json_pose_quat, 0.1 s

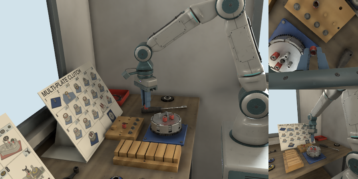R 488 27 936, 0 0 -100, 72 -70 0, 16. Base. Camera 230 1056 1402, 27 -90 -35, -96 -26 -6
{"arm": {"position": [0.488, 0.027, 0.936], "rotation": [0.002, 0.922, 0.388, 0.002], "gripper": 0.016}, "base": [0.000, 0.000, 0.000]}

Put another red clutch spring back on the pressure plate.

{"arm": {"position": [0.431, 0.037, 0.950], "rotation": [-0.001, 0.922, 0.388, -0.001], "gripper": 0.010}}
